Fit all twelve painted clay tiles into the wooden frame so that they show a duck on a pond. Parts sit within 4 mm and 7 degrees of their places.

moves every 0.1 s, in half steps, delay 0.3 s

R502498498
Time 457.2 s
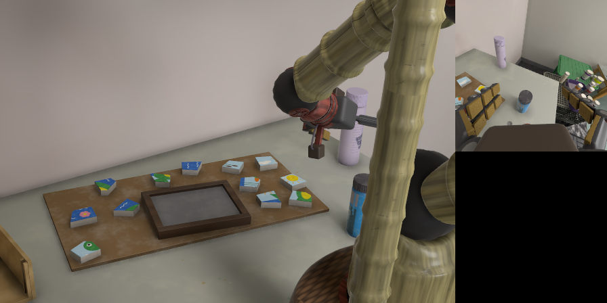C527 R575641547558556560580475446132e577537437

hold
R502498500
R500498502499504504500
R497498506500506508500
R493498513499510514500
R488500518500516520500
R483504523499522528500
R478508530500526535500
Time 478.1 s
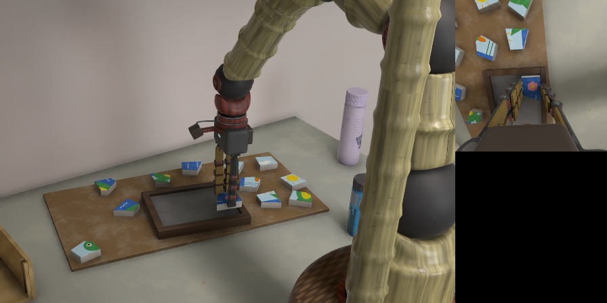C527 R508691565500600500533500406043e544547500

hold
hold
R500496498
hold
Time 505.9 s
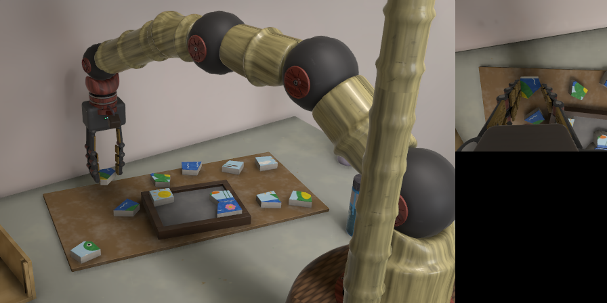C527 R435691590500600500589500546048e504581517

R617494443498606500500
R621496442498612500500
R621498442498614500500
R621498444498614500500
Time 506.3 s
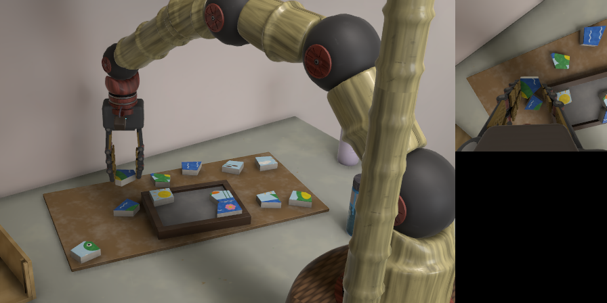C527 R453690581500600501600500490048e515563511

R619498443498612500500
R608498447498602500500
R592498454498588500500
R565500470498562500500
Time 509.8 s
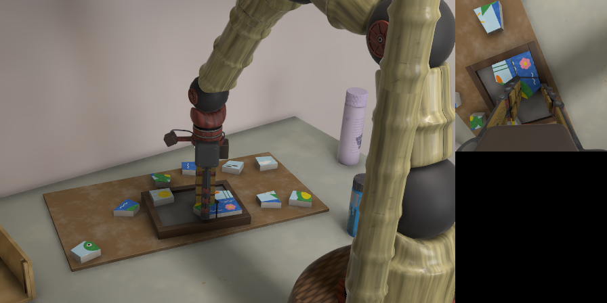C527 R496697560500600500505500400048e535548502

hold
hold
hold
hold
R502498498500500500510
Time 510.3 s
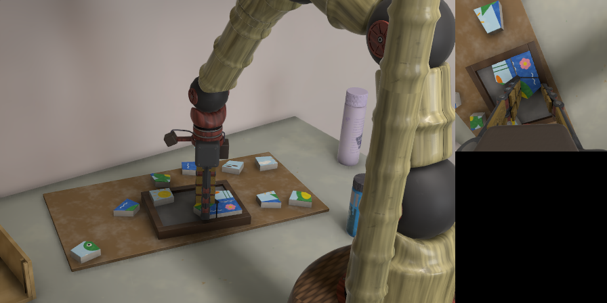C527 R496697560500600500505500400048e535548501

R502498498500500500503
R502496498
R502490498
R502482498
R502474498
R504474503
R510480522500502500500
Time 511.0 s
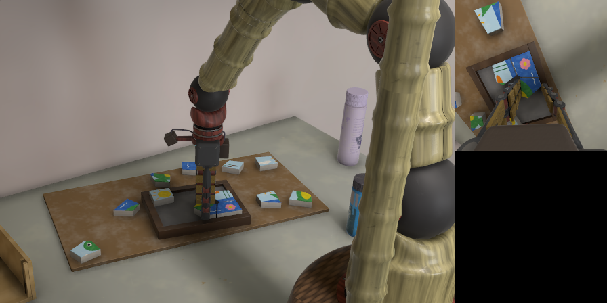C527 R496695560500600500505500400051e535547501

R516488546500504500500
R525494580500508500500
R534496608500510500500
R539498624500512500500
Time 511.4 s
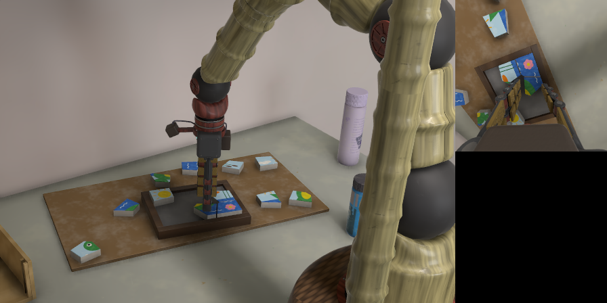C527 R497692564500600500503500400051e537547502

R541498628500512500500
R541498626502512500500
R539500624502512500500
R537502615502510498500
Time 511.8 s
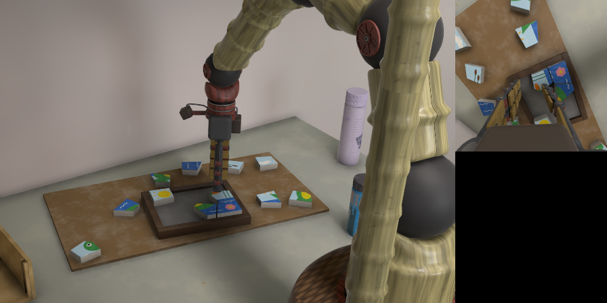C527 R504692589500600499495499400051e540555516

R533506604502508498500
R523508574504506499500
R513506541504504501500
R504502513
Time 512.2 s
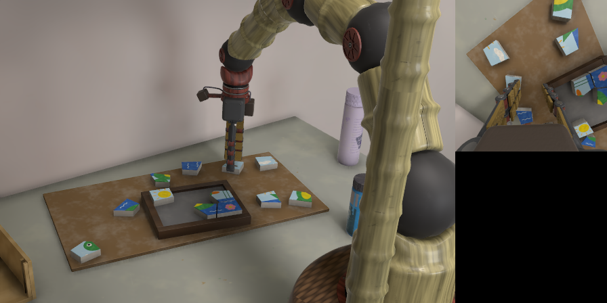C527 R512693614500600499488499401051e543568530

R502500500
hold
hold
hold
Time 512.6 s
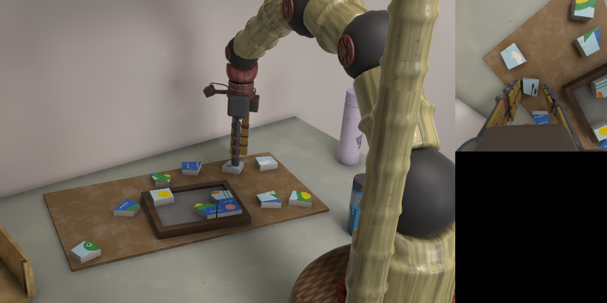C527 R514695620499600500486500401051e544572533

R498496498
hold
R497494495
R497494495
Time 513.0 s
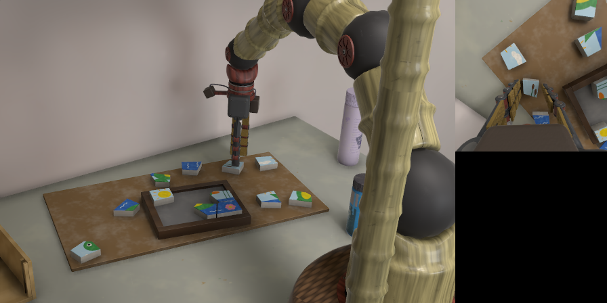C527 R514695620499600500486500401051e544572533

hold
R499496496
hold
hold
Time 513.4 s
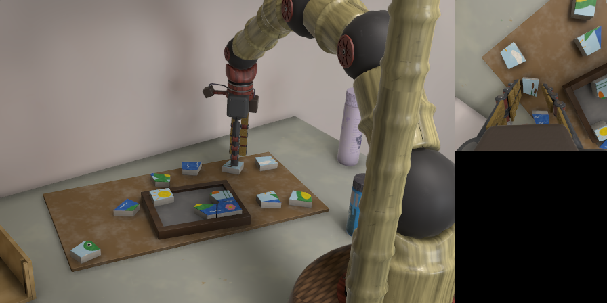C527 R513695620499600500486500401051e543572533

R501500496
R501504496500502500500
R501514496
R500520498
R500518498
R500510498
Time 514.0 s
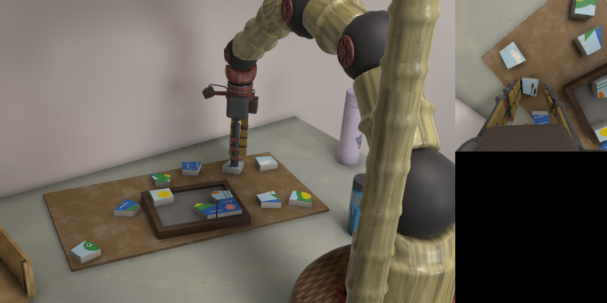C527 R513696620500600500485500401051e543573534

R501502496
R501500496
hold
hold
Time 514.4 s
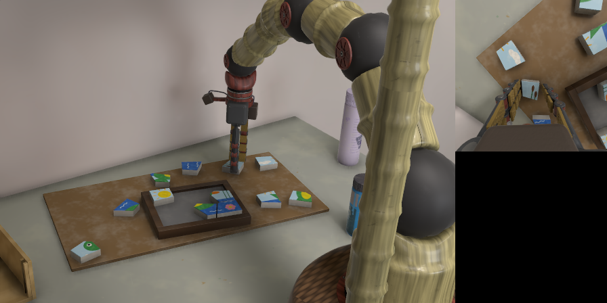C527 R513700620500600500485500401051e543575535

R499496496500500498486
hold
hold
hold
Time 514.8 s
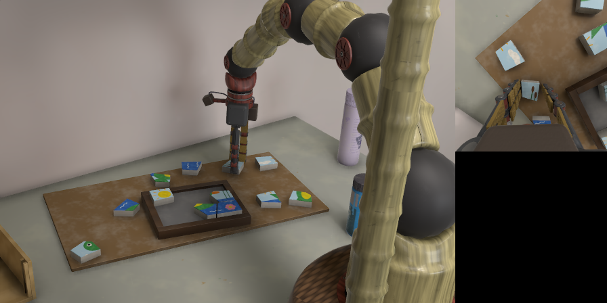C527 R514701620500600500485500401051e543576535

hold
hold
hold
R500496498500500500494
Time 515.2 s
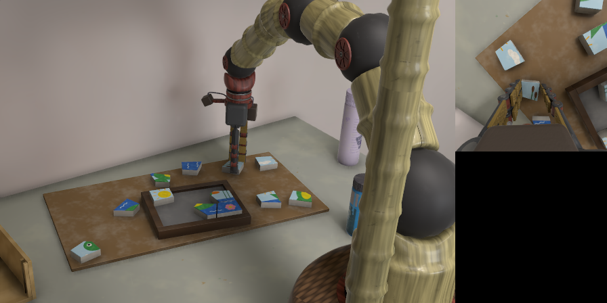C527 R513701620500600500485500401042e543576535

hold
hold
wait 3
R503496496
hold
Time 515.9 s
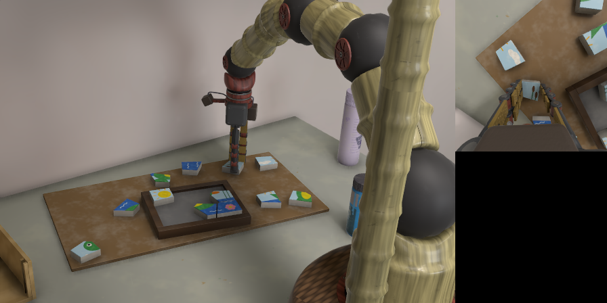C527 R513701620500600500485500401041e543576535

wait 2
R501486496
R501476496
R499460496
R499452494500498500500
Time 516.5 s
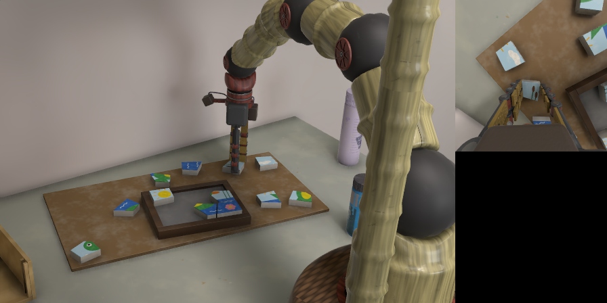C527 R514700620500600500485500401041e543575534

R499450494500492500500
R498462487500482500500
R492478476500462500500
R486488467500440500500
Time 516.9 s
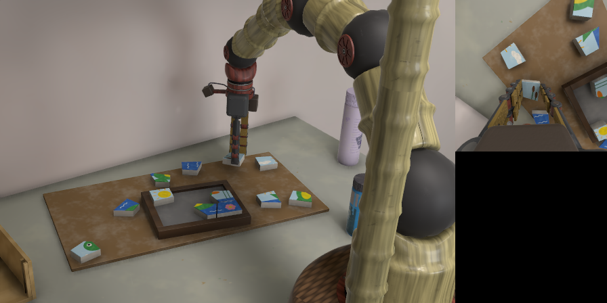C527 R514692620500600500488500401041e543570532

R482496454500418500500
R482496448500402500500
R480496443500396498500
R481496441498394498500
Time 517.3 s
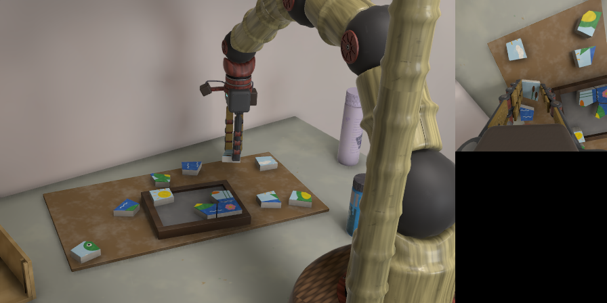C527 R511690614500600500528500404041e543565528

R480496443498392498500
R480496443498392500500
R480496443500392500500
R480496445500396500500
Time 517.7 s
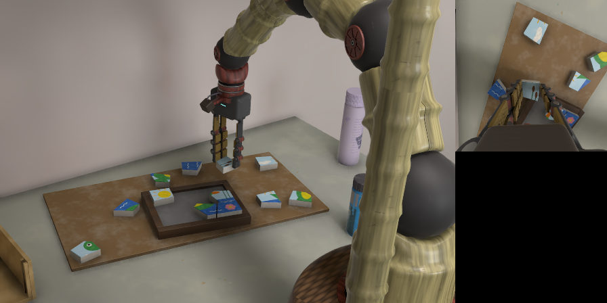C527 R507690602500600500587500451041e541559522

R483496452500408500500
R485496461500424500500
R491500472500450500500
R495500485500472500500
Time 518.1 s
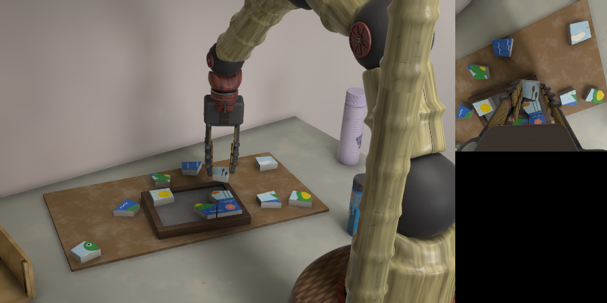C527 R503689592500600500597500523041e539554517

R500502492498488500500
R501504496
R500502498500500500500
R500500498
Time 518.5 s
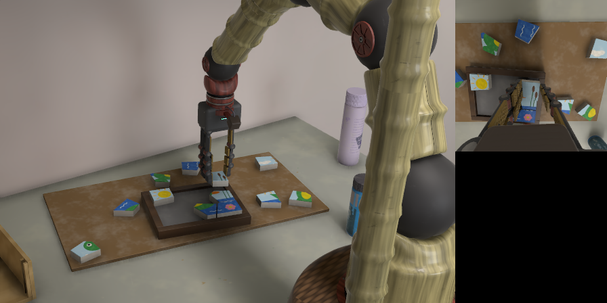C527 R502690588500600500588500547041e538553515

hold
R500498498
hold
hold
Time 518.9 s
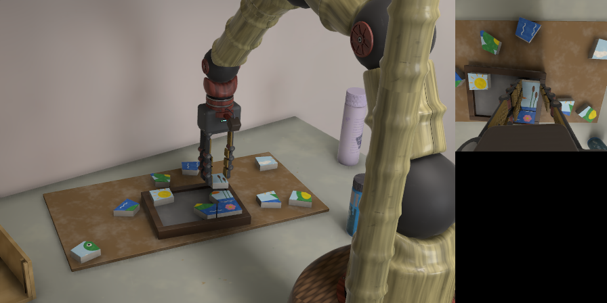C527 R501691588500600500588500547041e538554515

Re498514498
hold
hold
hold
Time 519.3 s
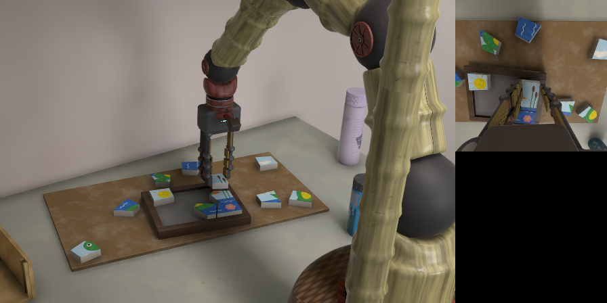C527 R501692588500600500588500547041e538554515

hold
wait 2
R502498498502500498500
R502502498
R501506496
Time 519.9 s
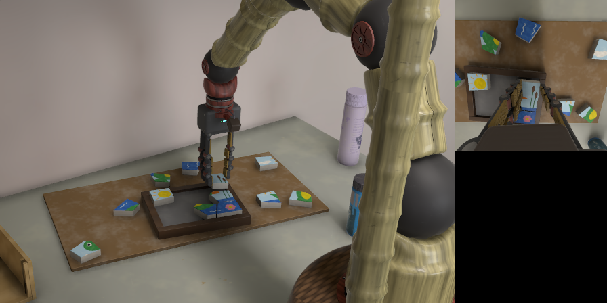C527 R501692588500600500588500547041e538554515

R500508498500498500500
R500508498
R500508498
R500508498
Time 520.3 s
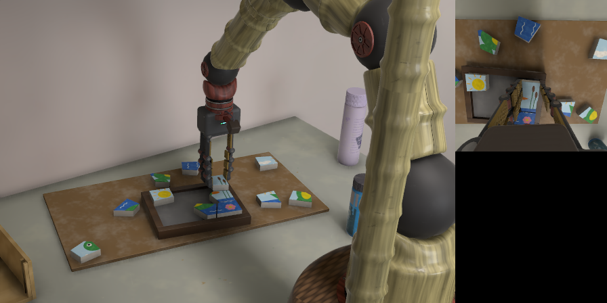C527 R502693588500600500588499547041e537555516

R502506498
R502504498
R502504498
R503504496
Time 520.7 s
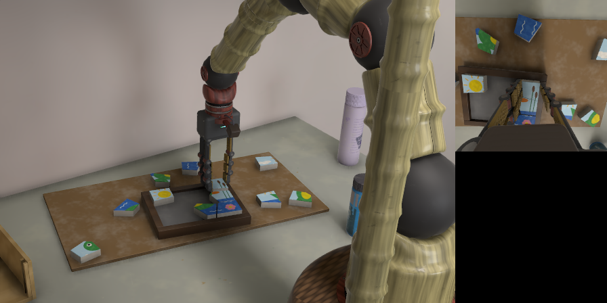C527 R502696588500600500588499548041e537557516

hold
R500496498
R500496498
hold
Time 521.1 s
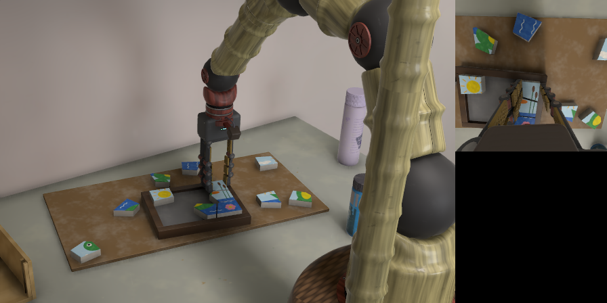C527 R502697588500600500588500548041e537557517

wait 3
R503496496
R503496496500502500510
R503496496500502500504
hold
R501490496
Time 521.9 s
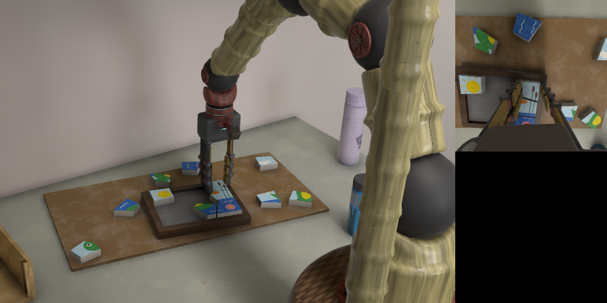C527 R502697588500600500588500547041e537557517

R501482496
R500476498
R507474495500500500510
R530478492500504500500
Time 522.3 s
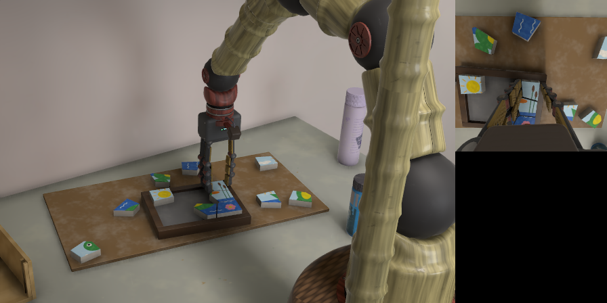C527 R502696588500600500588500547046e537556516

R556486486500506500500
R579496479500510500500
R592500477500512500500
R596506476500512500500
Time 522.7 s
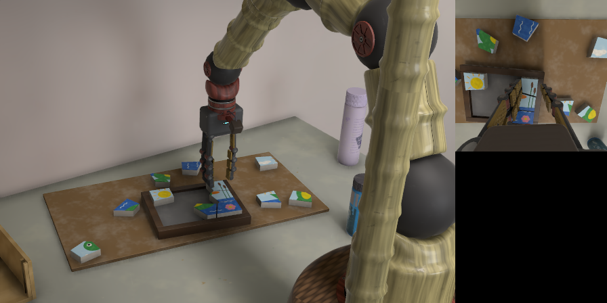C527 R506692587500600500589500545046e541552514

R592508477500510500500
R573510479500508500500
R550508485500506498500
R524506492
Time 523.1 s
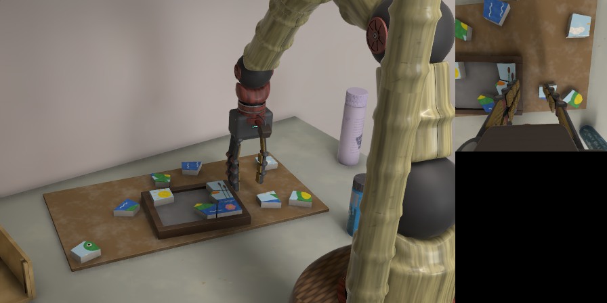C527 R525693582500600501592500538056e551548512

R507502495
R501500496
hold
hold
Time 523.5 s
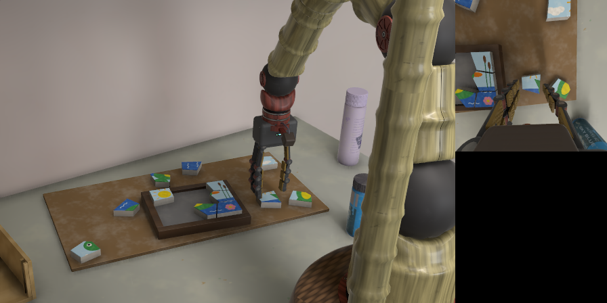C527 R534695580500600501594500535056e554548512

R501500496
R500506498
R498516498498500500500
R498520498
R498516498
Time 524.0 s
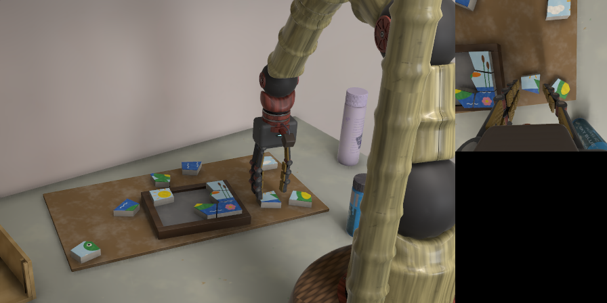C527 R534696580500600501594500535055e554548512

R501508496
R501502496
hold
hold
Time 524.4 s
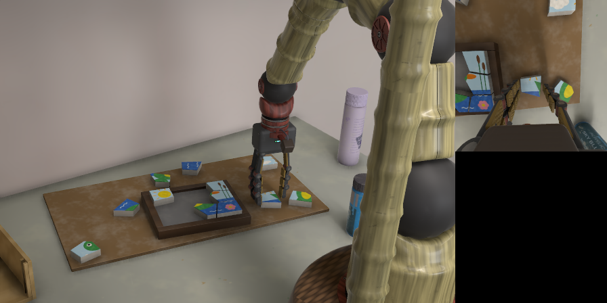C527 R534700580500600500594500535056e553551514

R500496498502500500487
hold
hold
hold
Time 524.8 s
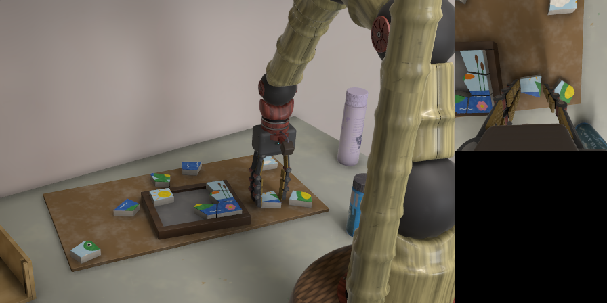C527 R534700580500600500594500535056e553551514

hold
hold
hold
hold
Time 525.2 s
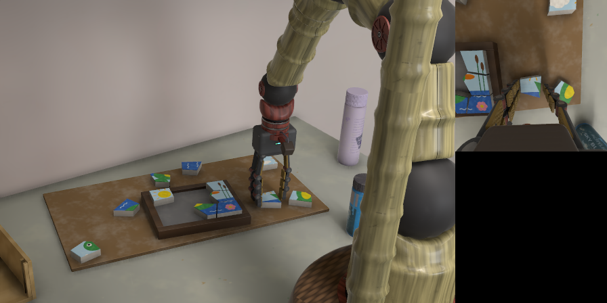C527 R534700580500600500594500535052e553551514

R500496498500500500494
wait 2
R499488496
R499476496
R500460498
